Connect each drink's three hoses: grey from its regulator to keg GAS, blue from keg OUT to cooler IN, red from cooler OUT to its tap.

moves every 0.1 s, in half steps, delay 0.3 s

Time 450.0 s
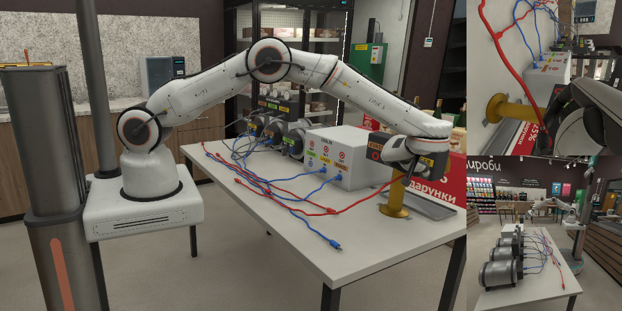C518 R638593478569564534456500590002t524550654i526582657m509564589r486561579l468560572e518505441

Rt502514494i502485491r499502498
Rt502512495i502487493m500500499r500501499
Rm500499501r500500501l501499501
hold
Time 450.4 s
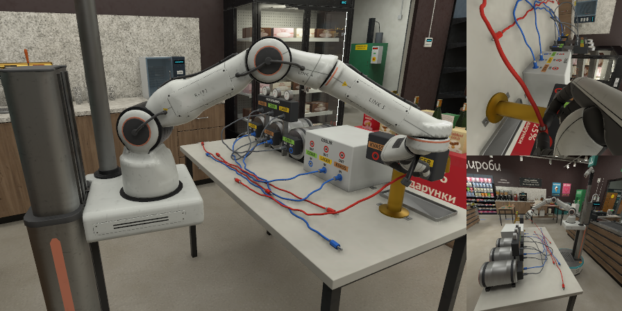C518 R638593478569564534456500590002t524550654i525582657m509565586r485562577l468561571e518505441

R500498503500502500500
R504498505m500500502r500499501l501500501
R504498505
R504498505
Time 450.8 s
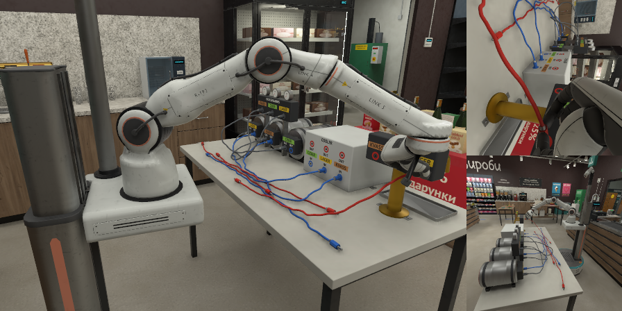C518 R638593478569564534456500590002t524550654i526582657m509564587r486562578l468560571e518505441

R504498505
R505498503
hold
R500496500500502500500t502513494i503486492
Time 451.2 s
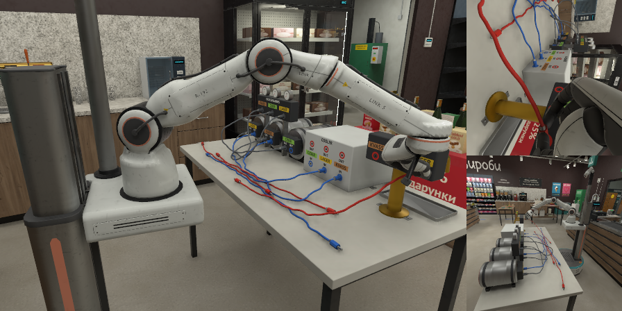C518 R639593479569564534456500590002t524550654i526582657m509564589r486561579l468560572e518506442

Rt502515493i503484491
Ri503485491
Rt502518491i504481489
Rt503521489i505479487
